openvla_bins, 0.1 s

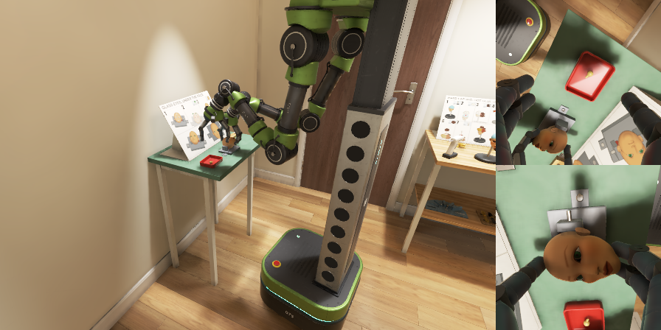R -100 -136 1397, -5 88 47, 90 24 -36, 71, tips 0 -45 145, 12 43 145, -12 43 145. L -153 -124 1195, -1 89 46, -100 -2 1, 100, tips 0 59 146, 12 -58 147, -12 -58 147. Base. Camera 1381, 1 -89 -46

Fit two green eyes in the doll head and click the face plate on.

128 125 127 128 128 128 113 128 128 128 128 128 128 128 128 128 128 128 128 128 128 128 202 128 128 128 128 128 128 128 128 128 128 128 128
